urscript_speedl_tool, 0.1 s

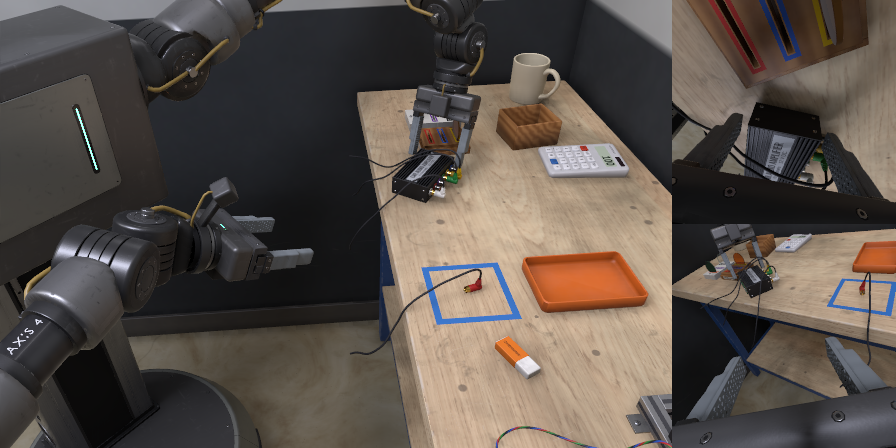R -90 506 628, 70 43 57, 63 0 -78, 83. L 173 567 955, -18 94 -29, 85 0 -53, 83. Camera 602, -2 61 79, 100 3 0

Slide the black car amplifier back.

speedl(in_tool([0.000, 0.000, 0.000, 0.00, 0.00, 0.00]), a=5) # right
rq_move(62) # right
speedl(in_tool([0.009, 0.003, -0.023, 0.00, 0.00, 0.00]), a=5) # left
rq_move(61) # left
